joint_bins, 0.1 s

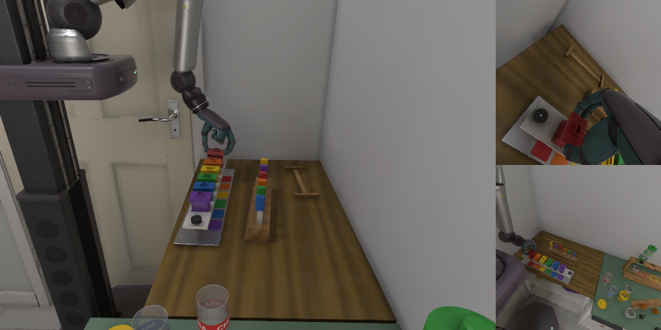R joints -25 61 5 127 41 -42 -11, 380 106 111, -9 -14 -99, 99 -8 -8, 48, tips 15 16 124, 23 79 125, 6 79 125, -10 43 56, -22 42 51. Torso joints 947. Camera 438 -843 493, 4 91 -42, 100 -4 1

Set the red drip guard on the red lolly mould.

128 128 128 129 127 127 129 87 128 128 128 128 128 128 128 128 128 128 128 128 128 128 128 128
